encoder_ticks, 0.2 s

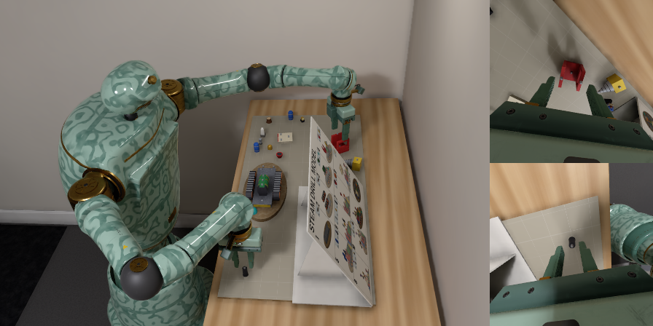R joints 104 44 -95 114 -123 104 -63, 467 -180 65, 0 -1 -100, -98 -18 0, 29. L joints 96 44 -74 54 120 -120 -92, 629 423 90, -1 0 -100, 62 -78 -1, 62. Torso joints 233. Base. Camera 835 -980 1152, -29 71 -64, 95 30 -10
3235,2552,966,3351,644,3236,1334,29,3145,2547,1206,2658,3418,684,999,62,233,0,0,2048

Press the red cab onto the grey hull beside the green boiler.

3235,2552,966,3350,644,3236,1334,30,3138,2542,1209,2646,3407,694,985,62,233,0,0,2048
